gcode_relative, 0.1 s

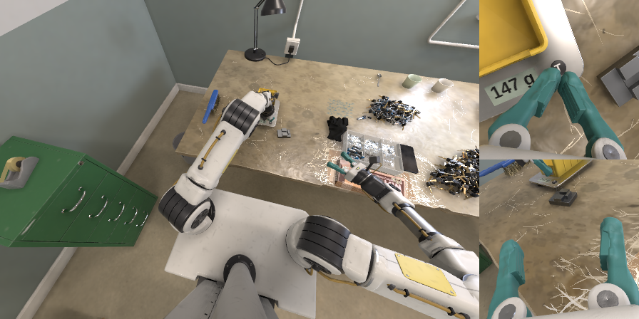R 411 -302 131, 66 73 -19, 74 -67 -1, 72. L 635 2 61, 34 -25 -91, -59 -81 0, 0. Camera 6 14 716, 46 12 -88, 24 -97 0

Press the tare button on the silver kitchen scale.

T2 G91 G1 X0.0 Y0.0 Z0.0 A0.0 B0.0 C0.0 S0.2
